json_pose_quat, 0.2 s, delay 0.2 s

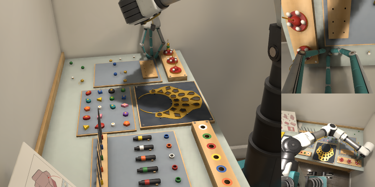R -544 -318 14, 0 0 -100, -67 -74 0, 22, tips 0 -17 200, 15 9 200, -15 9 200. Base. Camera 787 -717 658, -83 21 -53, 27 96 -4
{"arm": {"position": [-0.544, -0.318, 0.014], "rotation": [0.001, -0.934, 0.357, -0.002], "gripper": 0.022, "thumb": [0.000, -0.017, 0.200], "index": [0.015, 0.009, 0.200], "middle": [-0.015, 0.009, 0.200]}, "base": [0.000, 0.000, 0.000]}

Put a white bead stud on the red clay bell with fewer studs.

{"arm": {"position": [-0.544, -0.318, 0.013], "rotation": [0.001, -0.934, 0.357, -0.001], "gripper": 0.018, "thumb": [0.000, -0.015, 0.201], "index": [0.013, 0.008, 0.201], "middle": [-0.013, 0.008, 0.201]}}
